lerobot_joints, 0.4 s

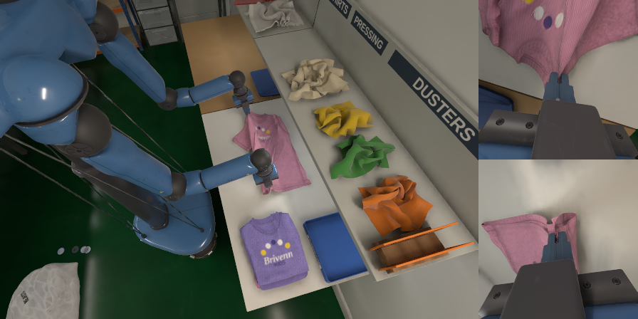R joints -2 10 93 0 -92 91, 538 -204 90, 19 0 -98, -98 -1 -19, 4. L joints 0 12 91 0 -91 -88, 553 220 92, 20 1 -98, -98 -5 -20, 4. Torso joints 760. Base. Camera 348 -592 1002, 9 50 -86, 97 -23 -3
{"right_j1.pos": -1.5, "right_j2.pos": 9.9, "right_j3.pos": 93.1, "right_j4.pos": -0.3, "right_j5.pos": -92.2, "right_j6.pos": 91.2, "right_grip.pos": 4, "left_j1.pos": 0.4, "left_j2.pos": 11.8, "left_j3.pos": 90.9, "left_j4.pos": -0.3, "left_j5.pos": -91.0, "left_j6.pos": -87.8, "left_grip.pos": 4, "t1.pos": 760.4, "forward.pos": 0.0, "left.pos": 0.0, "turn_left.pos": 0.0}

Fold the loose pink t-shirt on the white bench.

{"right_j1.pos": -1.6, "right_j2.pos": 9.8, "right_j3.pos": 101.7, "right_j4.pos": -0.5, "right_j5.pos": -94.1, "right_j6.pos": 89.7, "right_grip.pos": 0, "left_j1.pos": 0.6, "left_j2.pos": 11.4, "left_j3.pos": 100.7, "left_j4.pos": 0.0, "left_j5.pos": -94.1, "left_j6.pos": -86.9, "left_grip.pos": 6, "t1.pos": 760.4, "forward.pos": 0.2, "left.pos": 0.0, "turn_left.pos": 0.0}
